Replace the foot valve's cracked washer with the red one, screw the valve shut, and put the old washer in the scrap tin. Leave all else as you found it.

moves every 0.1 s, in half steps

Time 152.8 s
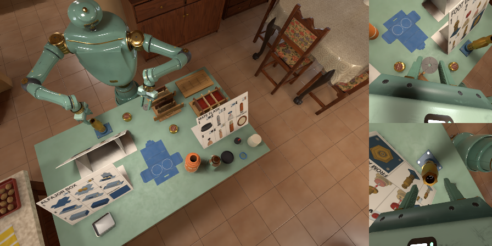C567 R347773371504600500495500600066e278721403 L442749381477584451410500543041e501722461

R496450510493420466500
R496466510486414462500
R496472510482414461500
R498472511476416461500
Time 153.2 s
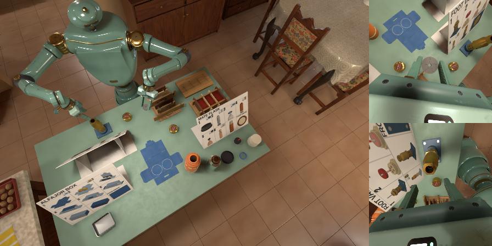C567 R346762373530595502438518576066e267721408 L442749381477584451410500543041e501722461

R498472511469418460500
R498472511464420459500
R496470510459422459500
R496470510453426459500
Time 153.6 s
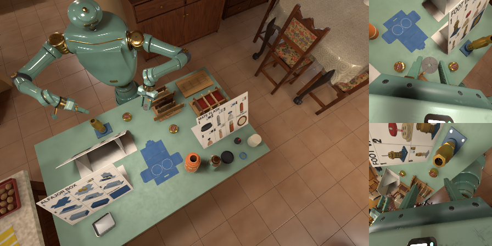C567 R345756376554584504418552522066e258725415 L442749381477584451410500543041e501722461

R496470510450430459500
R495470512445434460500
R495468512440438458500
R495468512436442457500
